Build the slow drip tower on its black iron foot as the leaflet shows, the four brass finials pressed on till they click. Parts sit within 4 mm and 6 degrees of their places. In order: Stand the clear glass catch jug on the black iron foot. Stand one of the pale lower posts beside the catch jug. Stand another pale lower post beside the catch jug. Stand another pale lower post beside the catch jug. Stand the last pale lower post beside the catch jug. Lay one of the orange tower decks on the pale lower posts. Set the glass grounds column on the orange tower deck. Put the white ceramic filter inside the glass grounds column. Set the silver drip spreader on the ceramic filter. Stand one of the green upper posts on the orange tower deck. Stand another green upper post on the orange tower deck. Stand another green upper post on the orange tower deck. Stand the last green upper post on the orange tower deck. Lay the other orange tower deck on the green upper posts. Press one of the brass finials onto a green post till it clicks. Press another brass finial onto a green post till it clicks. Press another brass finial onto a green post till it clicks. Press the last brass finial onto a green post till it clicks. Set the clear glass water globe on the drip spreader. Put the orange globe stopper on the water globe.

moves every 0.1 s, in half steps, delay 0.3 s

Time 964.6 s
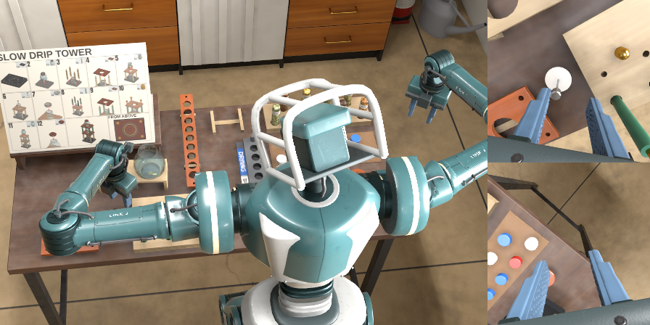C554 R638877563500600500588500452044e671815497 L423905504501600500583499444040e412825434

hold
L500500500
L500502500
L501508498
L505516496
L505526496
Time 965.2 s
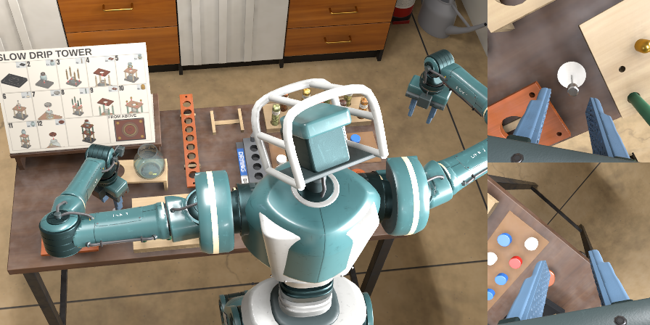C554 R638877563500600500588500452044e671815497 L420906504500600500582500443040e412825434

L505532496
L503528500
L500520500
L500512500
hold
